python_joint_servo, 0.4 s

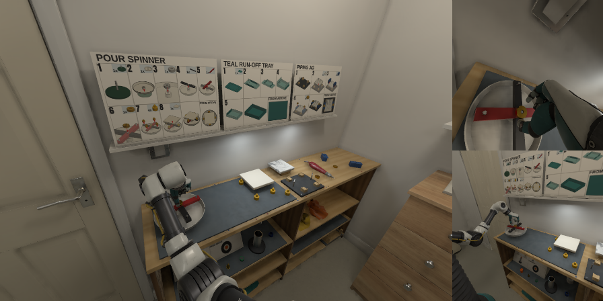R joints 46 -6 78 -24 -89 26, 635 -237 117, 1 0 -100, 87 -50 1, 26, tips 15 18 124, 15 75 125, 6 44 74, -10 40 66, -21 40 59. Torso joints 345. Base. Head -38 24. Camera 85 -59 618, 71 -56 -44, -61 -79 2
arm.servo_j([0.808, -0.105, 1.365, -0.410, -1.557, 0.455])
arm.gripper.move(0.026)
arm.move_thumb(0.015, 0.018, 0.124)
arm.move_index(0.015, 0.075, 0.125)
arm.move_middle(0.006, 0.044, 0.074)
arm.move_ring(-0.010, 0.040, 0.066)
arm.move_little(-0.021, 0.040, 0.059)
torso.move(0.345)
base.move(0.000, 0.000, 0.000)
head.move(-0.655, 0.419)

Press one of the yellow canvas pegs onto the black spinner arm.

arm.servo_j([0.700, 0.038, 1.564, -0.361, -1.576, 0.611])
arm.move_index(0.016, 0.076, 0.125)
arm.move_middle(0.006, 0.044, 0.073)
arm.move_little(-0.022, 0.040, 0.059)
